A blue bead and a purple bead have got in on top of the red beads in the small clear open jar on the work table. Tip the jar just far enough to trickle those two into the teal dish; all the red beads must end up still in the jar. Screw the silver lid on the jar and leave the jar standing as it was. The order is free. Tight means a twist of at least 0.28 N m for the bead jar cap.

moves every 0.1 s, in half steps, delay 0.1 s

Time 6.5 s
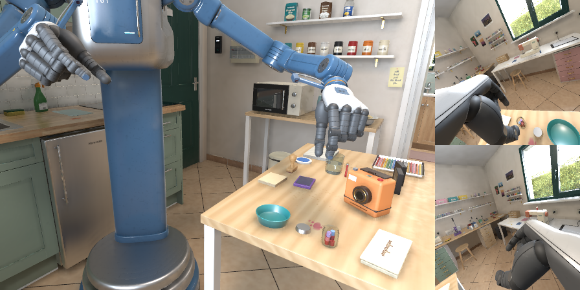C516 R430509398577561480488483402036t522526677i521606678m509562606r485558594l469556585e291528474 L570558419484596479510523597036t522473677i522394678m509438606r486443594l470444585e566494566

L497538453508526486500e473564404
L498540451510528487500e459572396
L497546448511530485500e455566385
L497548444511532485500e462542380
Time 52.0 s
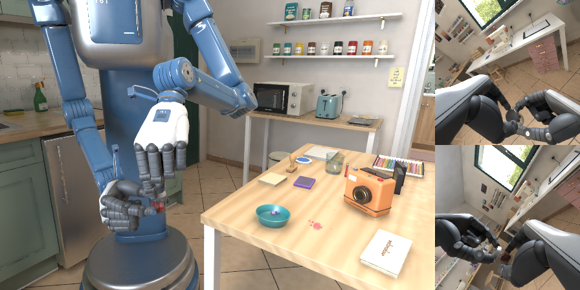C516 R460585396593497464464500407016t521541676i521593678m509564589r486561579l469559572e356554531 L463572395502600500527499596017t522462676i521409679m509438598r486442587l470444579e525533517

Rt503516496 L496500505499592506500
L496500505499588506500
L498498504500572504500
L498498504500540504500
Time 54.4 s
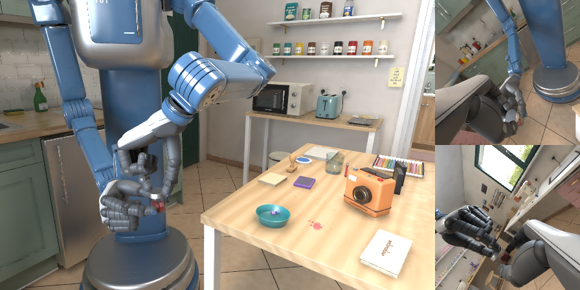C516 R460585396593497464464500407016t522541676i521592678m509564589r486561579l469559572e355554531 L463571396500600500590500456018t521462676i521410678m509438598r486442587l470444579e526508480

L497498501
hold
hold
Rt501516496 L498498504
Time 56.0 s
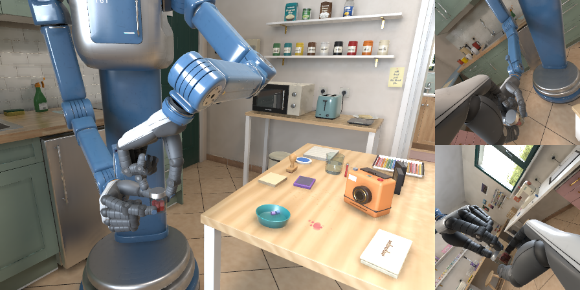C516 R460585396593497464464500407016t522541676i521592678m509564589r486561579l469559572e355554531 L463571396500600500590500456035t521473677i521396678m509438602r486442590l469444582e526508480

L497498501500498500500t500498500l501500502
L499502502500468500500m500500502r500501502
L500506504501426498500m500500502l501501501
L504506506500400500500
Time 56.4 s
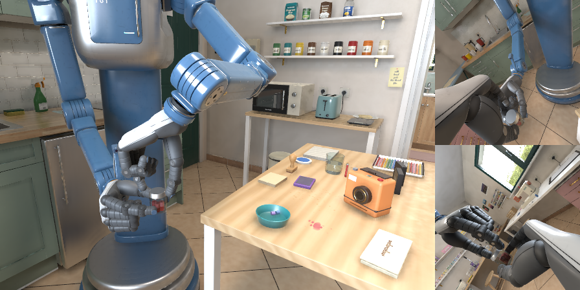C516 R460585396593497465465500407016t522541676i521592678m509564589r486561579l469559572e355554531 L464572396501600501597499478033t521471677i522396678m509438605r486443593l470444584e530511485

Rt500516496 L500502504499398502500
L498500504497404503500
L495500502497410501500
L496500500497416501500
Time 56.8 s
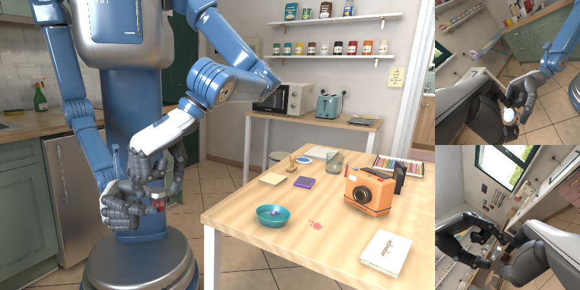C516 R460585396593497465464500407016t522541676i521592678m509564589r486561579l469559572e355554531 L464573396500600502590499543033t521471677i522396678m509438605r486443594l470445584e537518503

L498498499496418500500
L497500501496418500500
L497498503496418498500
L495498502498414499500
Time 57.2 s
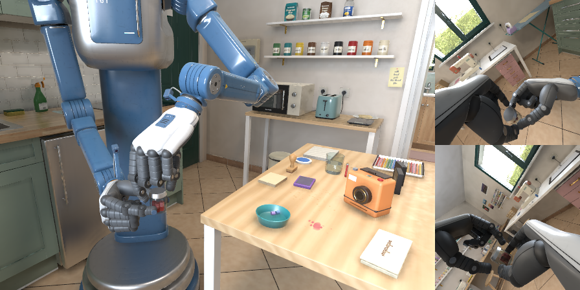C516 R460585396593497465465500406016t521541676i521592678m509564589r486561579l469559572e355554531 L464574396499600502552499585033t521471677i522396678m509438605r486443594l470445584e535525515

L496498500499408497500e415572534
L496500500499404497500
L496500500500398496500
L498500499500392496500
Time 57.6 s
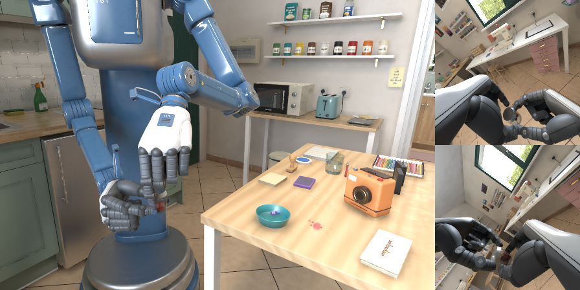C516 R460585396593497464464500407016t521541676i521592678m509564589r486561579l469559572e355554531 L464574396497600501489499599033t521471677i522396678m509438605r486443594l470445584e516539521

L496500500501388494500
L496500500501386494500e343534454
L493500501502384495500
L496500500503398493500
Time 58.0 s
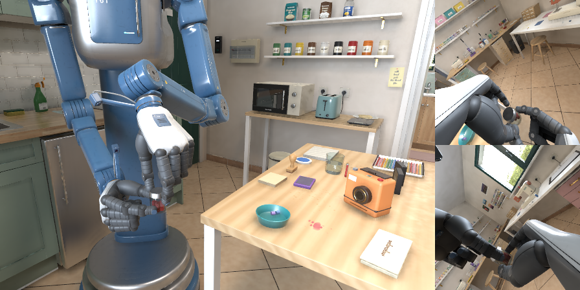C516 R460585396593497464464500407016t521541676i521592678m509564589r486561579l469559572e355553531 L464575395497600498422498562033t521471677i522396678m509438605r486443594l470445584e485547515

L495500502503438493500
hold
L499496502502496496500
hold
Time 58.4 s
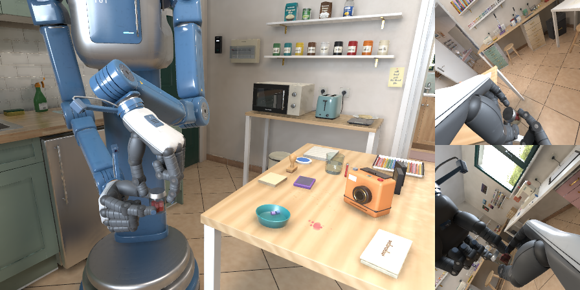C516 R460585396593497464464500407016t521541676i521592678m509564589r486561579l469559572e355553531 L463575395499600499408500539033t521471677i522396678m509438605r486443594l470445584e474547510

Lt500499500i499501500
L498496504t500496500i499505500
L498494504t500495500i500506500
Lt500495500i500507500
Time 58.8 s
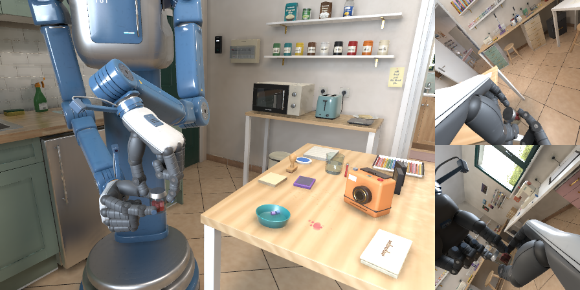C516 R460585396593497464464500407016t521541676i521592678m509564589r486561579l469559572e355553531 L463575396500600499408500539028t521468677i521399678m509438605r486443594l470445584e474547510

L499496502t500496500i500507500
Lt500496500i500502499
Lt500499500i500504499
Lt501489498i502514497m500500497r500500498l500499498
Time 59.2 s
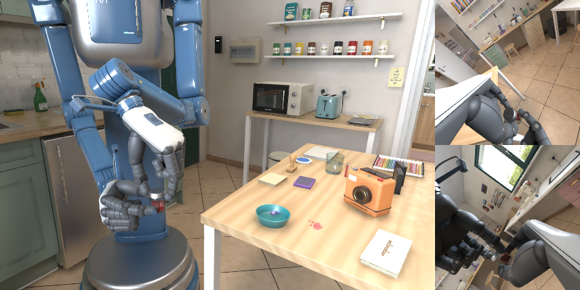C516 R460585396593497464464500407016t521541676i521592678m509564589r486561579l469559572e355553531 L464574396500600499408500539024t521465677i522402678m509438605r486443594l470445584e474547509

Lt502478495i503524494m500501495r500500496l501500496
Lt502473492i503528491r500500496l501499496
Lt502473492i503527492m500500495r500500496l501499496
Lt502472492i504528491m500500495r500500496l501499497
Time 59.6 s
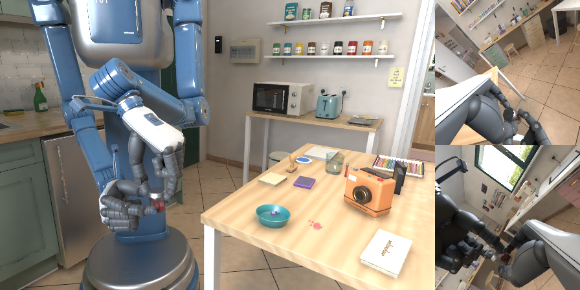C516 R460585396593497465465500407016t521541676i521592678m509564589r486561579l469559572e355553531 L464574395500600499408500539021t522464676i521404678m509439601r486443589l470444580e474547509

Lm500500496r500499496l500499497
Lm500500496r500499496l500499497
Lm500500496r500499496l500499497
Lm500500496r499499496l500499497
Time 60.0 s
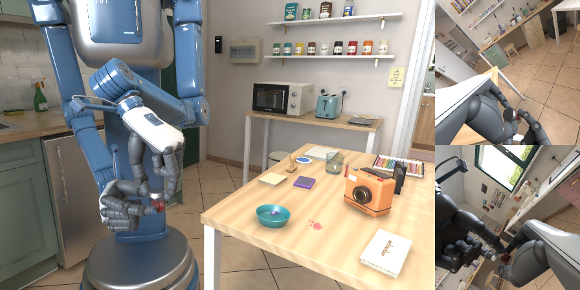C516 R460585396593497465465500406016t521541676i521592678m509564589r486561579l469559572e355553531 L464574395500600499408500539021t522464676i521404678m509438594r486442584l470442575e474547510

Lm500499496r499499497l500499497
hold
Lm500498498r500498498l500499499
hold
hold
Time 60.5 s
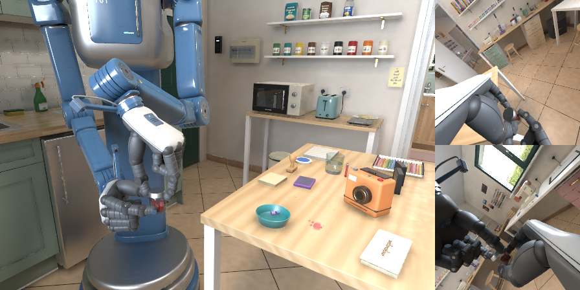C516 R460585396593497465465500406016t521541676i521592678m509564589r486561579l469559572e355553531 L464574395500600499408500539022t522464676i521404678m509436589r486440580l469440572e474547510

hold
Rt500520495i503481495 L497496501500544500500e560500518
Rt501526492i504474492 L497496501501588498500
Rt501527491 L502496505500610500500
Rt502528491i505472491 L502496505499612502500e650474546
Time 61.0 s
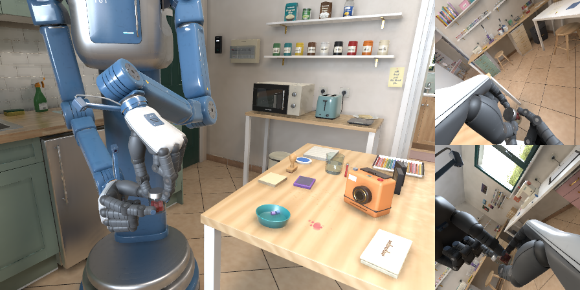C516 R459585396593497464464500407016t521541676i521592678m509564589r486561579l469559572e355554531 L463575395502600501429500570022t522463676i521405678m509436589r486440580l469440572e491546515

L500496504498614504500
L498496504498612505500
L498496504498606505500
L498496504499602506500
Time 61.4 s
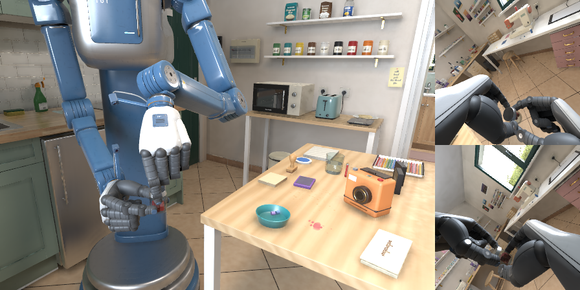C516 R460585396593497464464500407016t521542676i522592678m509564589r486561579l469559572e355553531 L464575396503600501498499600022t523463676i521405678m509436589r486440580l469440572e520536519

L498496504499596506500t500473493r499499499
L501496503499588506500
L499496502499584506500
L499496502501582507500
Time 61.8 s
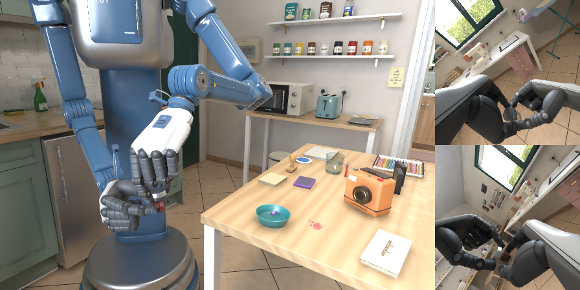C516 R460585396593497464464500407016t520542676i522592678m509564589r486561579l469559572e355553531 L464575396503600500559499581022t522463676i521405678m509436589r485439579l469440572e536522512

L499496502502580505500
L499496502502570505500
L497496501500542504500
L497496501501516503500t499473492
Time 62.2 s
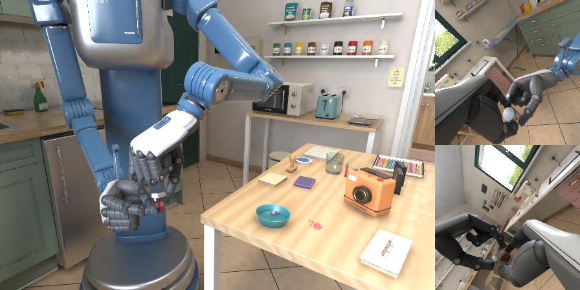C516 R460585396593497464464500407016t520542676i522592678m509564589r486561579l469559572e355553531 L464575396501600499591500541022t522464677i521405678m509436589r485439579l469440572e539515503

Rt505527492
hold
hold
hold
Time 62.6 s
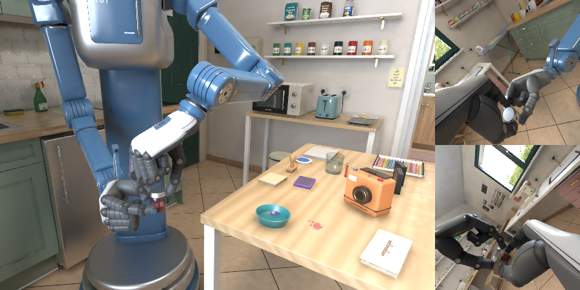C516 R460585396593497464464500407016t521542676i522592678m509564589r486561579l469559572e355554531 L464574396500600500592500539022t521464676i521405678m509436589r485439579l469440572e539515503

hold
L495498502
hold
hold
hold
